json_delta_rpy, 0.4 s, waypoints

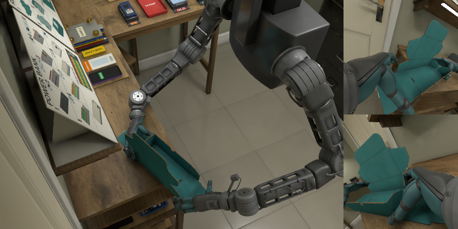R 514 34 825, -21 87 -44, 93 31 18, 96, tips 15 -19 119, 21 112 120, 4 114 121, -13 108 121. L 434 274 833, 8 -79 -60, -100 -7 -5, 96, tips 15 30 112, 21 -124 112, 4 -124 113, -13 -125 110. Base. Camera 769 796 2110, -26 -54 -80, -90 43 0

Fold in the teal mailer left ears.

{"right": {"position": {"x": 0.0, "y": -0.1, "z": 0.0}, "thumb": {"thumb_x": -0.2, "thumb_y": 0.4, "thumb_z": 0.1}, "index": {"index_x": 0.1, "index_y": -0.9, "index_z": 0.4}, "middle": {"middle_x": 0.0, "middle_y": 0.2, "middle_z": 0.0}, "ring": {"ring_x": -0.1, "ring_y": 0.4, "ring_z": -0.8}}, "left": {"position": {"x": 9.8, "y": -36.0, "z": -6.2}, "rotation": {"roll": 0.8, "pitch": -1.9, "yaw": -3.0}, "thumb": {"thumb_x": 0.2, "thumb_y": 0.2, "thumb_z": -0.1}, "index": {"index_x": 0.0, "index_y": 1.0, "index_z": 0.0}, "middle": {"middle_x": 0.0, "middle_y": 0.0, "middle_z": -0.1}, "ring": {"ring_x": 0.1, "ring_y": 0.0, "ring_z": -0.1}}, "base": {"forward": 0.0, "left": 0.1, "turn_left": 0.0}}
